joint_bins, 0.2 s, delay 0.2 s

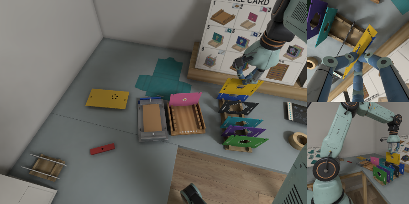R joints 53 12 91 10 70 -14, 301 -367 191, 1 -1 -100, 75 -66 1, 0, tips 0 -9 147, 6 5 146, -7 5 146. Torso joints 155. Base. Camera 168 127 638, 45 -32 -83, -58 -81 0

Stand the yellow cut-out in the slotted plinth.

109 122 133 127 127 139 0 128 128 128 128 128 128 128 128 128 128 128 128 128
